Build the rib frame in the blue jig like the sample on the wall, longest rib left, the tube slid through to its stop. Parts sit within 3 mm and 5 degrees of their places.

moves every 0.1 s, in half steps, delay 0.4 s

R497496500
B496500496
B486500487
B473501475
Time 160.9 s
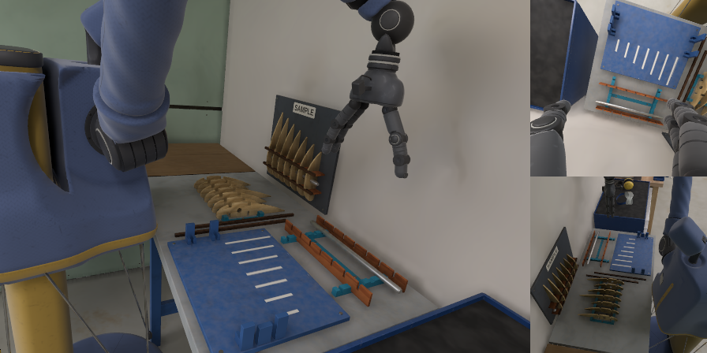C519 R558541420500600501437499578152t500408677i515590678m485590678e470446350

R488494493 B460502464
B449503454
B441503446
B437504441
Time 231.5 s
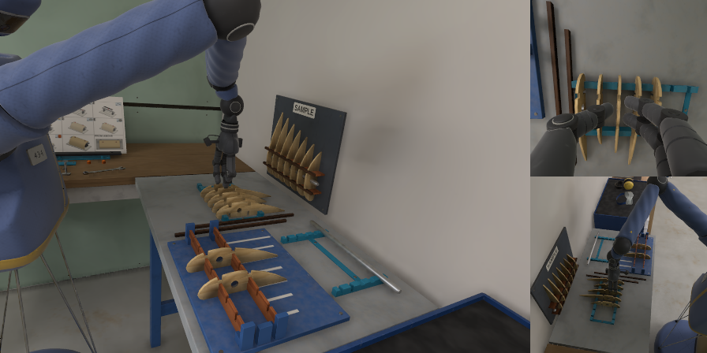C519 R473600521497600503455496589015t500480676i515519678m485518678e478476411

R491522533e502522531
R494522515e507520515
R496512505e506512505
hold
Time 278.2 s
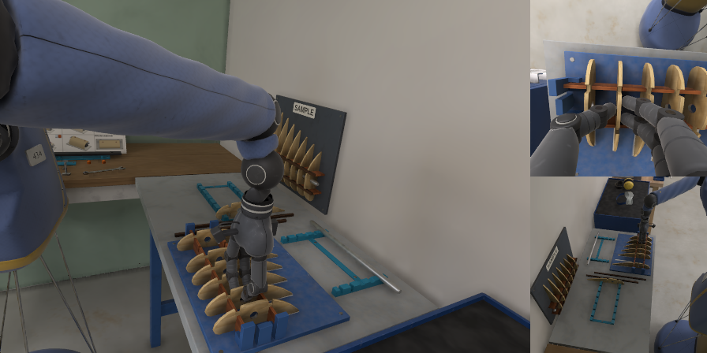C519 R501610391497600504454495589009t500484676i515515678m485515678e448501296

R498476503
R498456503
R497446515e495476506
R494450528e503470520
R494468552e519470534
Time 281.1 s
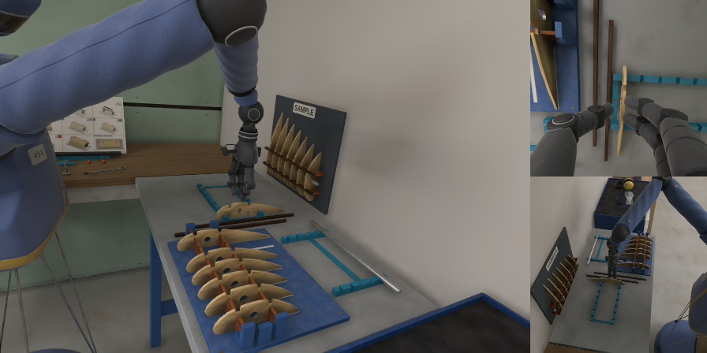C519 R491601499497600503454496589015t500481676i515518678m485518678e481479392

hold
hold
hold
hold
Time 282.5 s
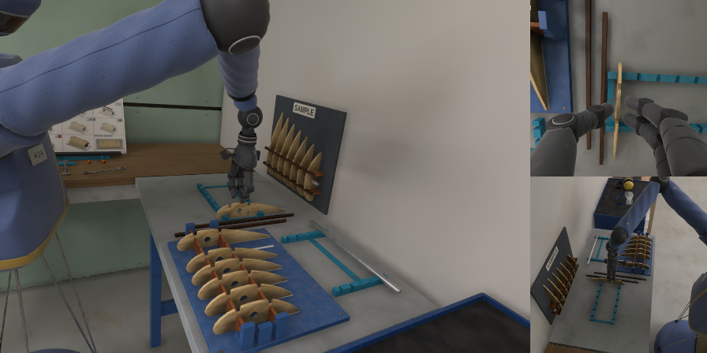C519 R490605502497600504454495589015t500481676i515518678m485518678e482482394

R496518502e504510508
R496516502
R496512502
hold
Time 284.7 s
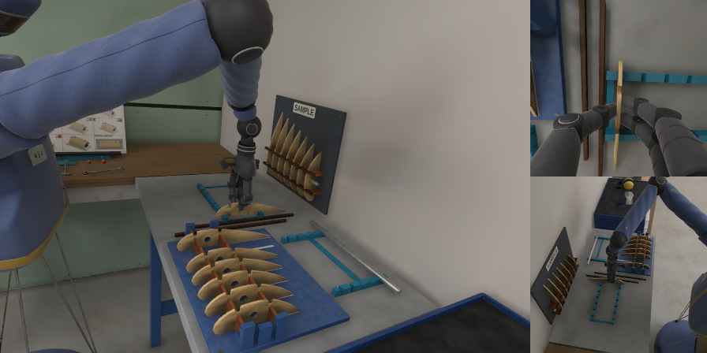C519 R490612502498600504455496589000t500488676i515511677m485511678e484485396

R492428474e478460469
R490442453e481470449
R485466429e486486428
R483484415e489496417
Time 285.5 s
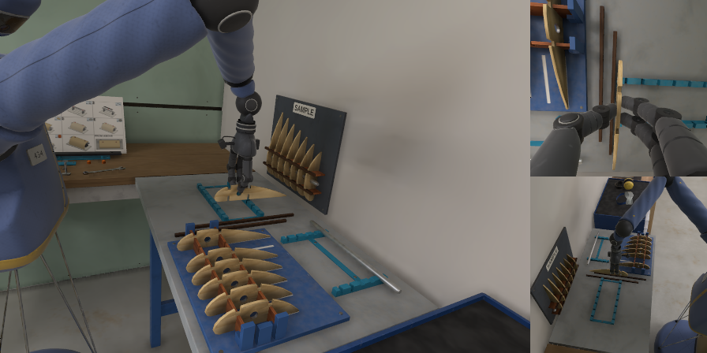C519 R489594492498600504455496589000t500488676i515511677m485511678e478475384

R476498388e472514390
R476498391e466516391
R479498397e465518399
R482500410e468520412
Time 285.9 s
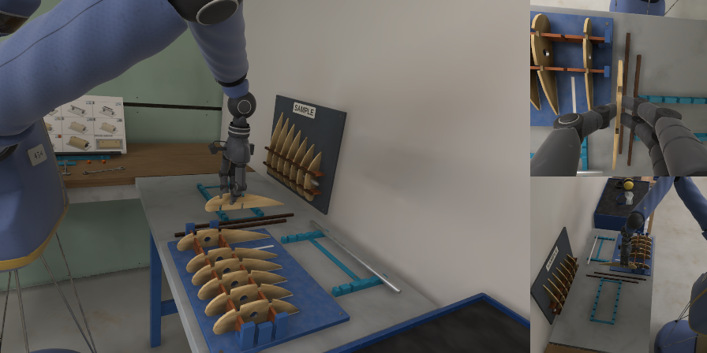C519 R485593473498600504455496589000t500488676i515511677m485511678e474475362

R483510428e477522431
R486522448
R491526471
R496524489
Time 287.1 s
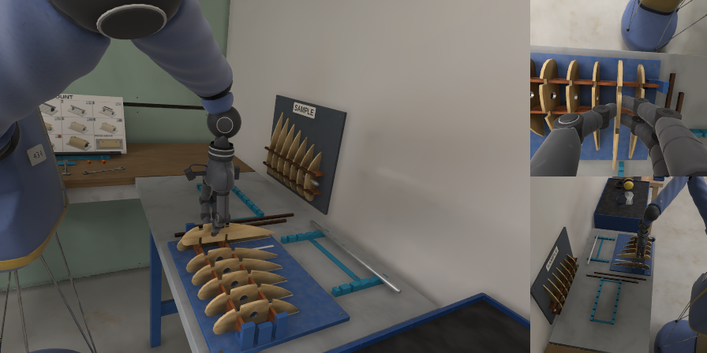C519 R478599435498600504455496589000t500488676i515511677m485511678e464483328

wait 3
R498504503501498498500
R496510505502498497500
R496514502
R497516500
R497518500
R496520502e506512499
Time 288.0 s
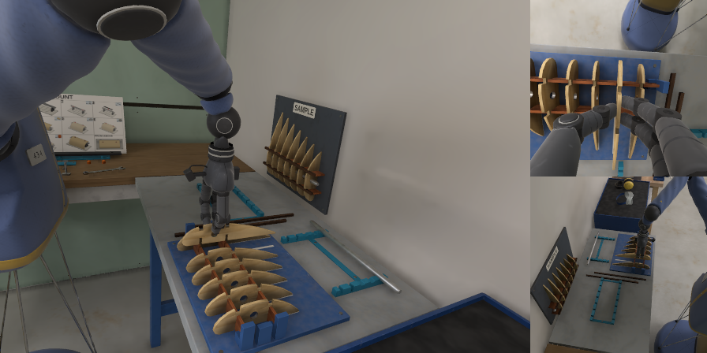C519 R478600435498600504454496589000t500488676i515511677m485511678e464483328

R496518502e506510499
R499516502e505512496
R499516502e507514498
R497518500
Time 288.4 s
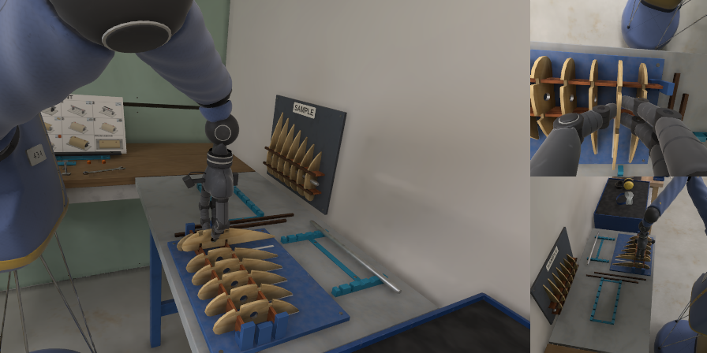C519 R478604436499600505454495589000t500488676i515511677m485511678e466486328

R496514502
R497510500
R499504502
hold
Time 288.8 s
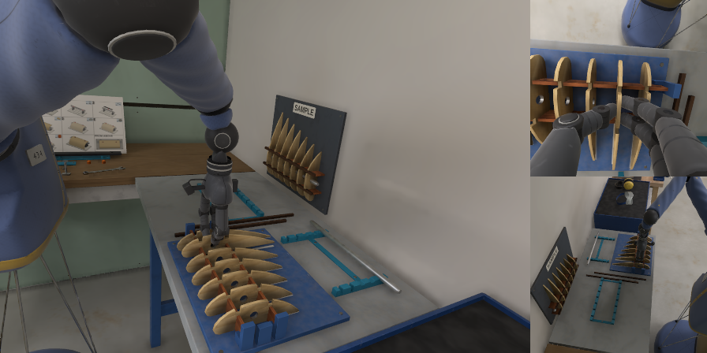C519 R478608436499600505454495589000t500488676i515511677m485511678e467487329

hold
Rt500516492i500488495m500486494
Rt500506498i500496499m500495499
Rt500499500i500501500m500501500
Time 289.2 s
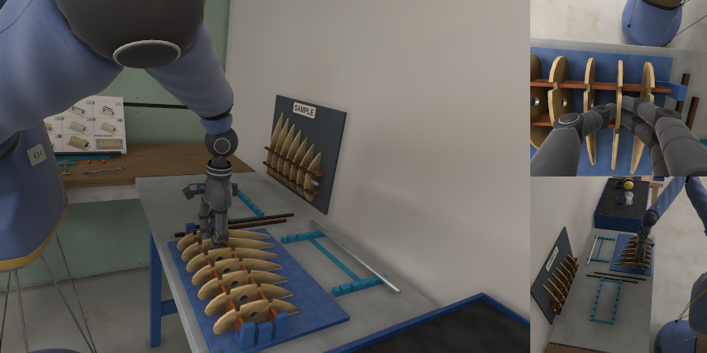C519 R478610436499600505454495589000t500488676i515511677m485511678e468489329

Rt500498500i500502500m500502500
Rt500497499i500503499m500503499
Rt500496500i500504500m500504500
Rt500489500i500510500m500510500
Rt500491501
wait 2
R496494502i500502501
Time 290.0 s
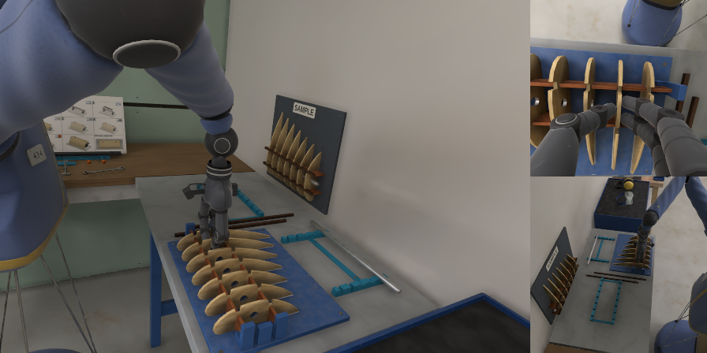C519 R478610436499600505454495589007t500484676i515514677m485514678e468489329

R496478502
R499458502500498500500
R506446505500494500500
R517448510500488500500e486476502
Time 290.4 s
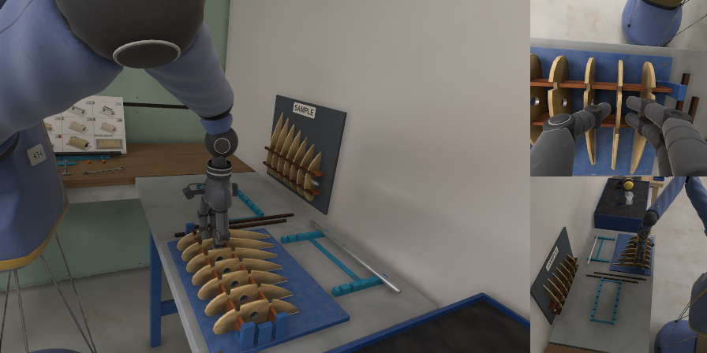C519 R478610436499600505454495589024t500476677i515522677m485523678e468489329

R539466518500480500500e499480519
R560484527499470502500e513492532
R579496534499460502500e524498545
R593498539500454500500e527496557
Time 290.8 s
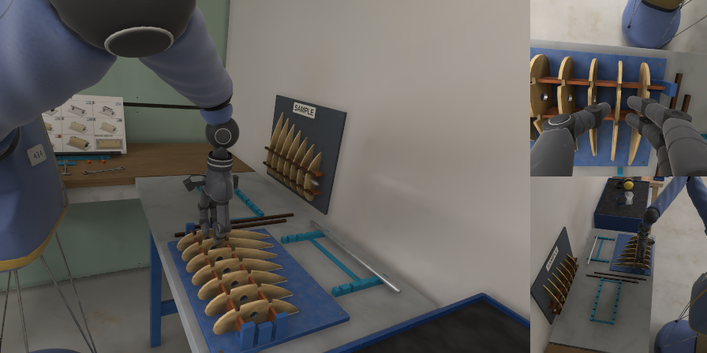C519 R479604436499600505452495588025t500476677i515523678m485523678e466486328

R598498542501450498500e529494566
R600496544500448497500e529494571
R600496544500448497500e527494577
R601498542500448497500e525492583
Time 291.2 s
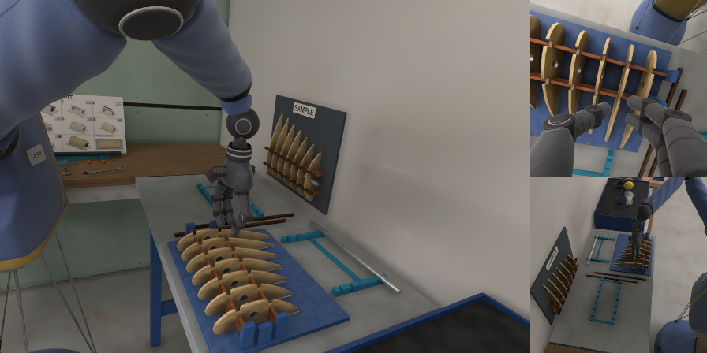C519 R491599441497600504435495576025t500476677i515523678m485523678e468482335

R601498542500448497500e525494588
R602496543500448497500e524496592
R601496545500448497500e524504595
R601498542500448497500e531524593
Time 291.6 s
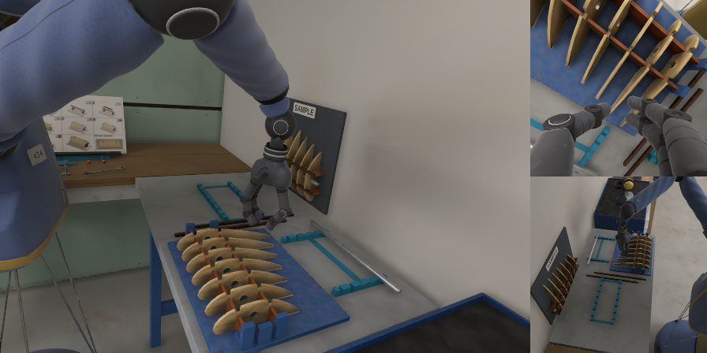C519 R512599449495600503412494548025t500476677i515523678m485523678e473480350

R601498542500448497500e530530597
R601500542500448497500e523522607
R594498542500452497500e514514612
R586498539500456497500e517530602
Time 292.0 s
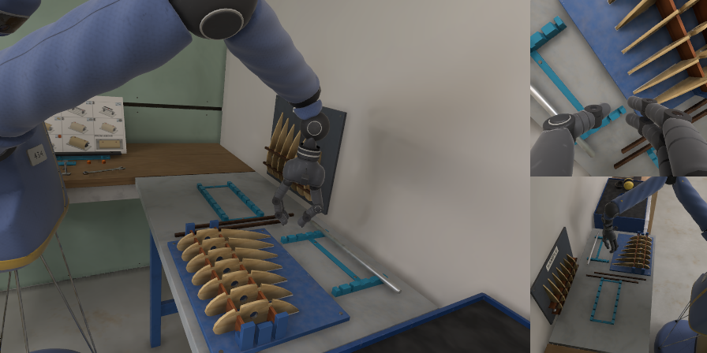C519 R534599458494600500401494512025t500476677i515523678m485523678e478479370

R569508531500462497500e521546580
R553524522500470497500
R531542513500482497500
R511550506
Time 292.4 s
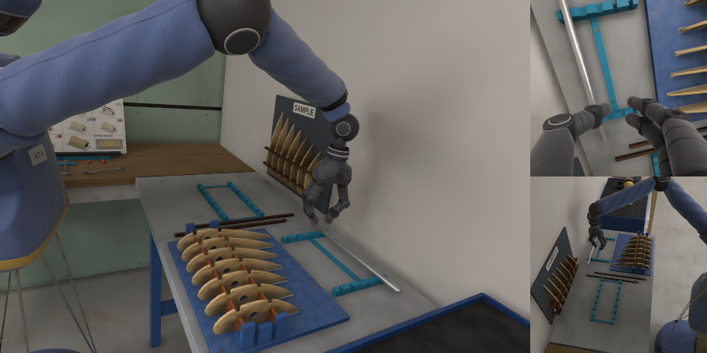C519 R552600465494600498402494479025t500476677i515523678m485523678e483482391

R497544500
R496530499
R496512499
R496502502
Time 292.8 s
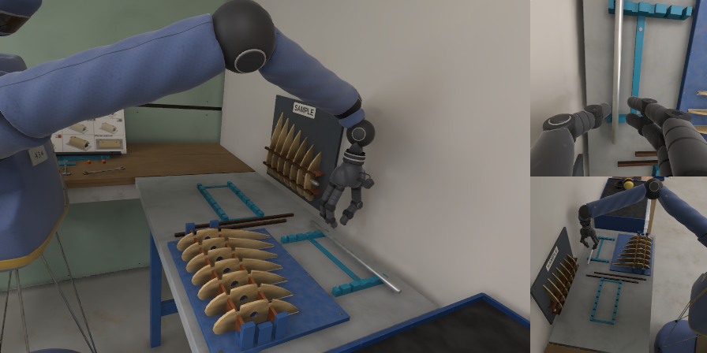C519 R567605471494600497411493455025t500476677i515523678m485523678e486490404

hold
hold
hold
hold
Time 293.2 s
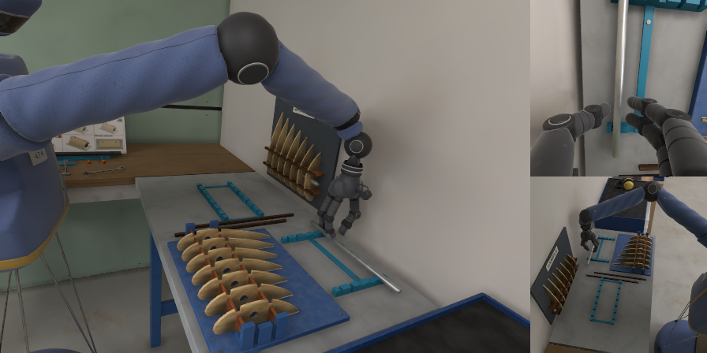C519 R567612471495600497411494455025t500476677i515523678m485523678e488494403

hold
R496496499
hold
R498496499
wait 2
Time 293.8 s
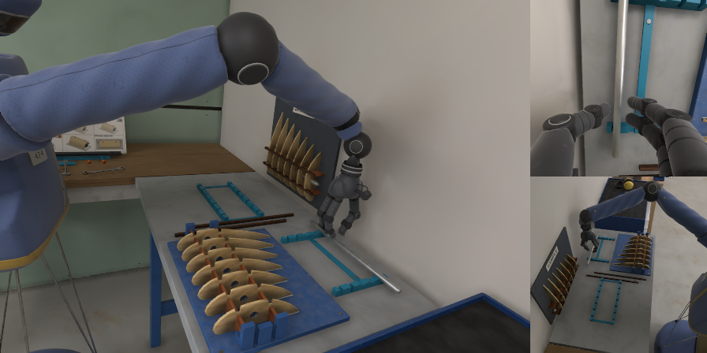C519 R567612471495600497411494455025t500476677i515523678m485523678e488494403

R498504503501498498500
R498510503e510524497
R499514502e512532494
R498514499e514536495
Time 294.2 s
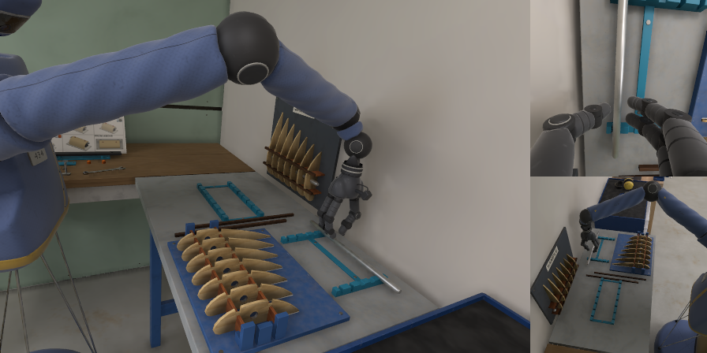C519 R567612471495600497411494455025t500476677i515523678m485523678e488494403

R497516500e510528500
R496518502
R496516502
R497512500
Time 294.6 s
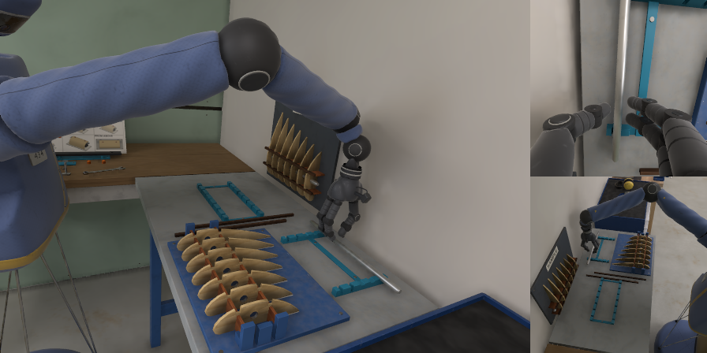C519 R567615471496600497411495454025t500476677i515523678m485523678e489496402

R497504500
hold
hold
hold
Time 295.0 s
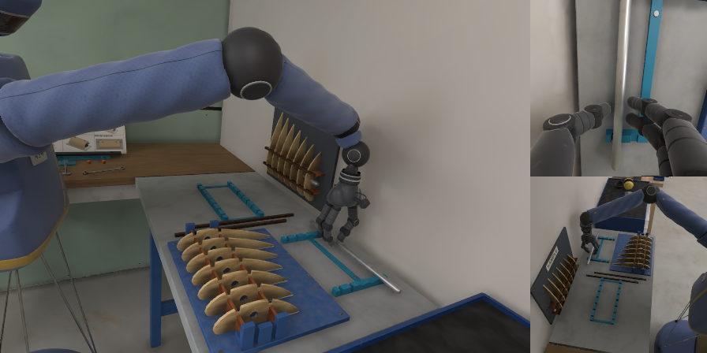C519 R567619471496600497411495454025t500476677i515523678m485523678e490500401

hold
Rt500505500i500494500m500494500
hold
Rt500505500i500494500
Rt500505500i500494500m500494500
Rt500505500i500494500m500494500
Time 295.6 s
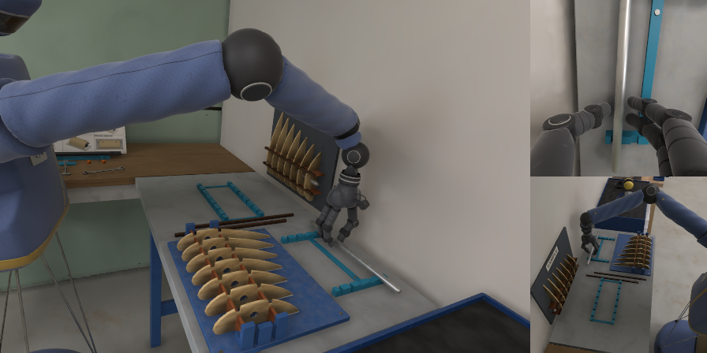C519 R567619471496600497411495454025t500476677i515523678m485523678e490500401

Rt500501500i500498500m500499500
Rt500506497i500495497m500496497
Rt500512495i500491496m500491496
Rt500517493i500488495m500488495
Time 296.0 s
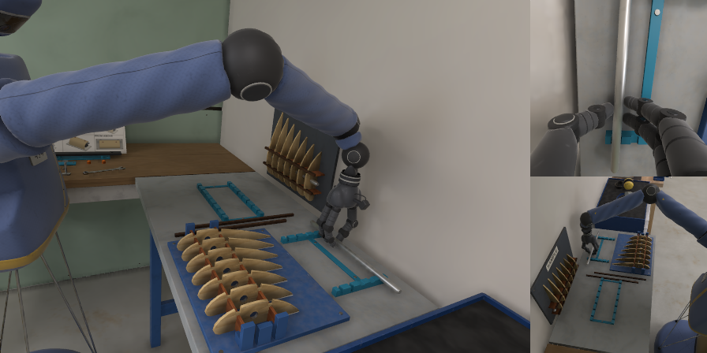C519 R567619471496600497411495454013t500481677i515517679m485517679e490500401

Rt500515493
R497486500t500515493i500487495m500488495
R497470500
R496450502t500515494
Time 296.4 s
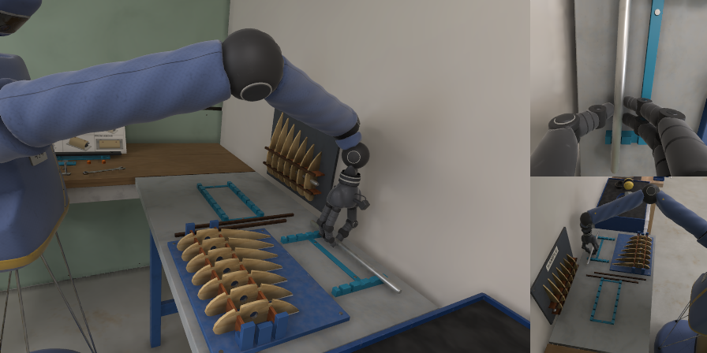C519 R567619471496600497411495454011t500482677i515516678m485516678e490500401

R493434502
R480432507
R462442514
R442464522498500499500
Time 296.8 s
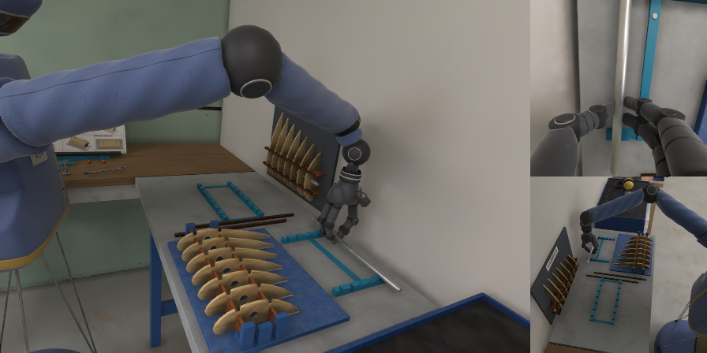C519 R567617471496600497411495454010t500483676i515516678m485516678e490499401

R424482529
R408494534
R399498535e495488484
R394496539e494488488
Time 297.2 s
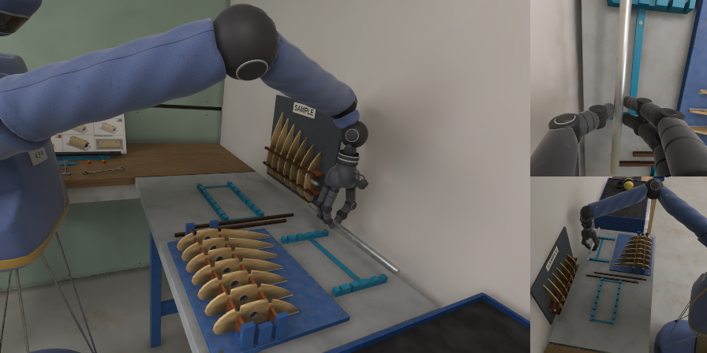C519 R562604473497600497411496454010t500483676i515516678m485515678e487492399

R392496539e496492492
R393498538499500502500e498496496
R392498539e499496502
R392498539
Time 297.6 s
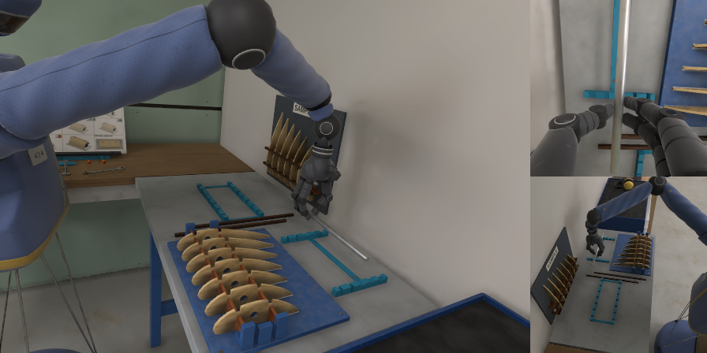C519 R546603479497600497411496454010t500483676i515516678m485515678e485487394

R392496539
R392496539
R392498539499500502500
R392498539e497496528
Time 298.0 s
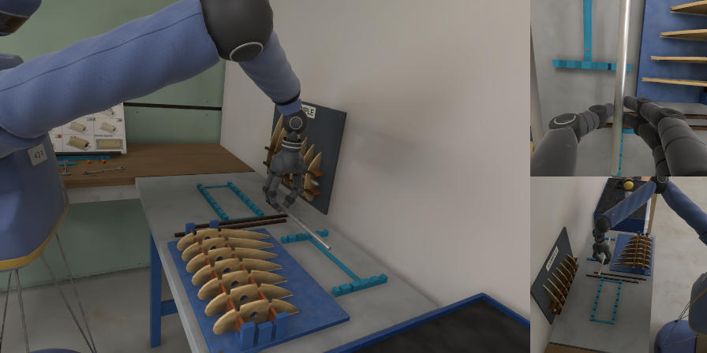C519 R521603488498600497411496454010t500483676i515516678m485515678e484485392

R393498540e496494532
R393496540e497498535
R394498539e497500538
R394498539499500502500
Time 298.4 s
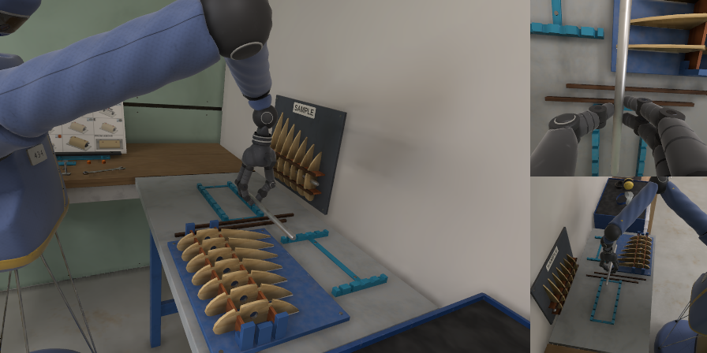C519 R502603494497600496411496454010t500483676i515516678m485515678e483484394

R392498539
R390498541
R392498539
R397498538e491498556
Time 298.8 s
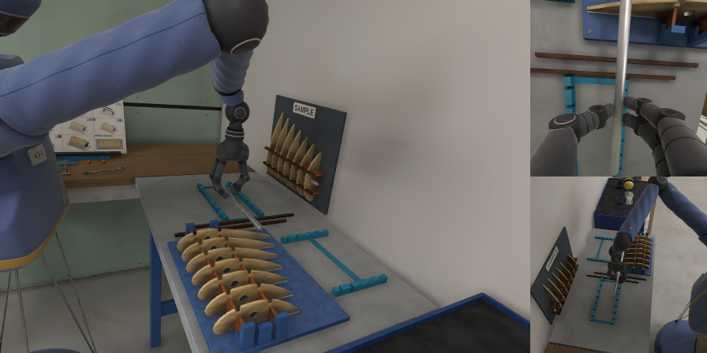C519 R477603503497600496411496454010t500483676i515516678m485515678e482482401

R404498536
R415504531
R431516523
R452532514
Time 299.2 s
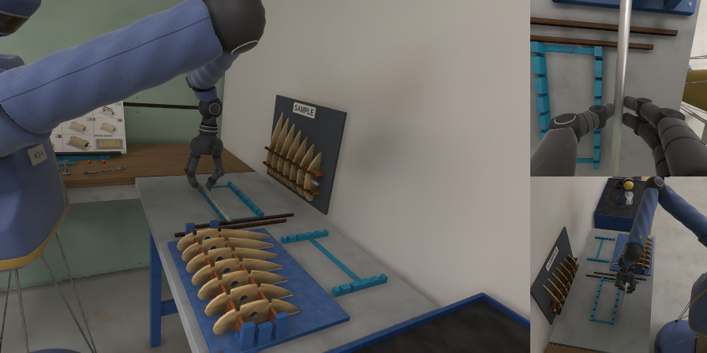C519 R457603510497600496411496454010t500483676i515516678m485515678e481481412

R475548507
R489550502
R494538501e508524513
R494522501
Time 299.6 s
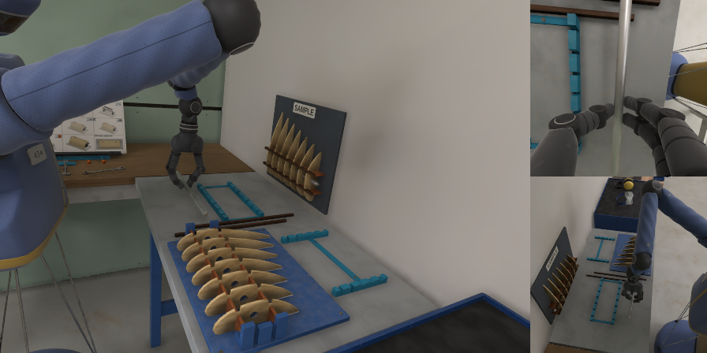C519 R439605517497600495411495454010t500483676i515516678m485515678e479482423

hold
hold
hold
hold
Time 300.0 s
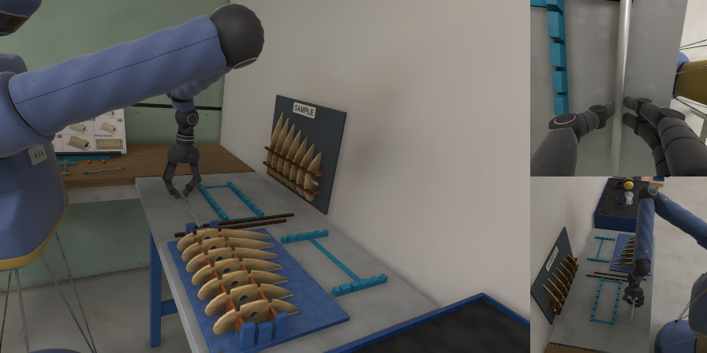C519 R437615517496600495411495454010t500483676i515516678m485515678e481488428

hold
R499498502498500499500
hold
R497498500
hold
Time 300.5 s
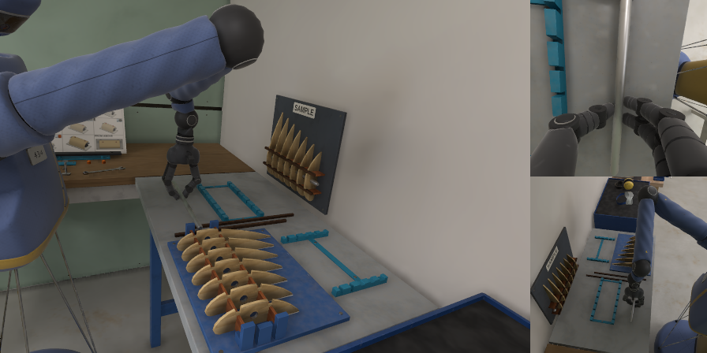C519 R436615517496600496411495454010t500483676i515516678m485515678e481488428

hold
R500498497
R500500493
R503500485
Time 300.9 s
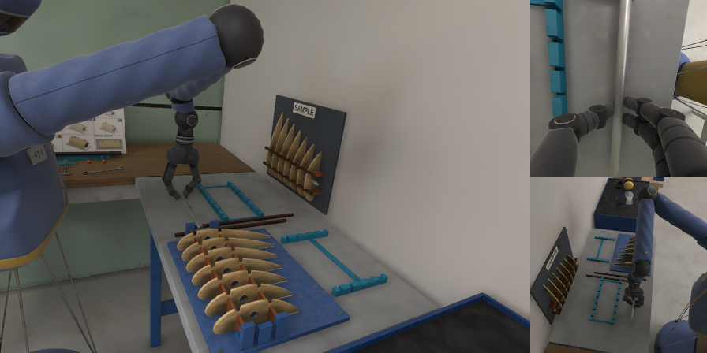C519 R436615517497600495411495454010t500483676i515516678m485515678e481488429

R508498479
R511498471500500500500
R515498466
R515498466
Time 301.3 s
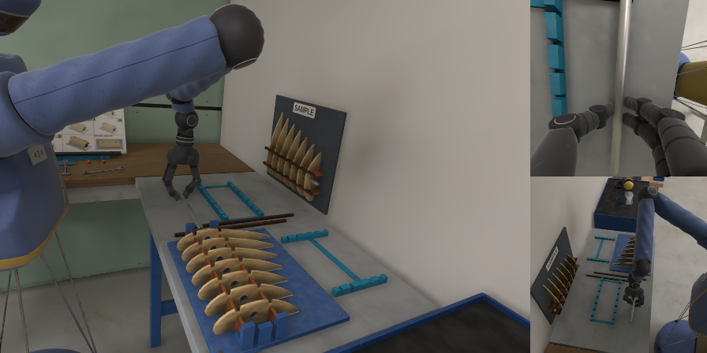C519 R437616516497600495411495454010t500483676i515516678m485515678e481488428

R514496471
R511496478
R509498482
R506498485
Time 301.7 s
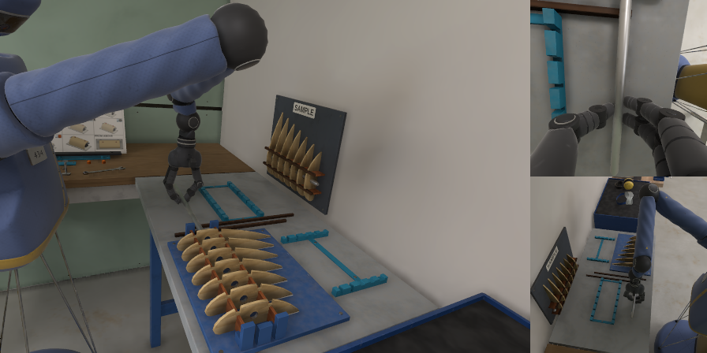C519 R440616510497600496411495454010t500483676i515516678m485515678e483489421

R505498486m500489497e501498481
R504498488e500496483
R504498488
R503496490
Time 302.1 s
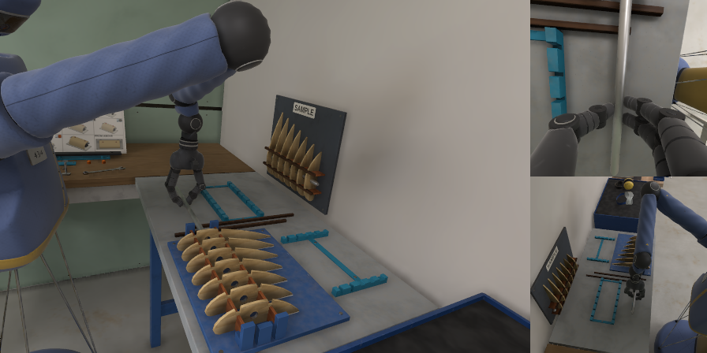C519 R443615505497600496411495454010t500483676i515516678m485515678e484489415

R504498491
hold
R498498499
hold
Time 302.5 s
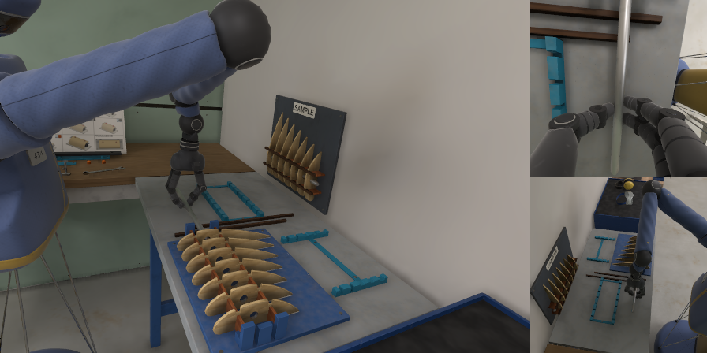C519 R444615502497600496411495454010t500483676i515516678m485516678e484488412

hold
hold
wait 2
R499500502
hold
